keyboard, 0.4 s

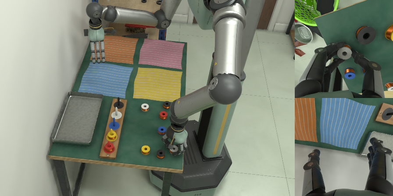R -207 1097 1405, 0 100 0, 17 0 -99, 126, tips 0 -75 145, 23 74 147, 0 74 147, -23 74 147. L 174 1272 940, 1 100 0, -90 0 43, 32, tips 0 27 144, 23 -8 146, 0 -22 146, -23 -2 146. Base. Camera 1294, 3 71 70, 100 -4 0

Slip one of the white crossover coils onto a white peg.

L> a1 r31 w1 x15
